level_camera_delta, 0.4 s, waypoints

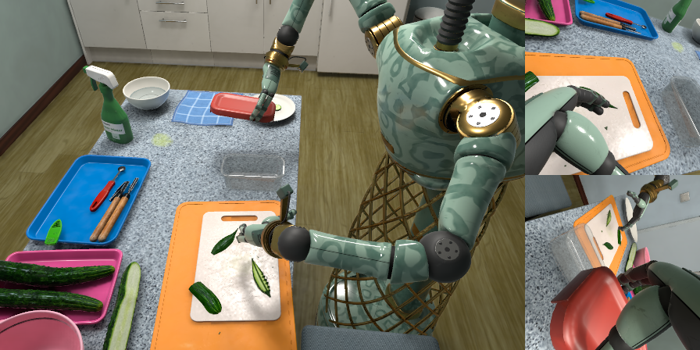R -14 572 904, -46 89 -1, -9 -6 -99, 81, tips 13 -19 99, 17 89 104, 3 87 106. L 10 616 548, 28 48 83, 88 -47 -3, 81, tips 13 17 100, 18 -95 101, 3 -96 102. Camera 1466, 0 67 75, 100 0 0

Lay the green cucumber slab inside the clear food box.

R500500500500500500499t499503501i500493502m500495500 L481506479479517521500t500500500i500500499m500500499
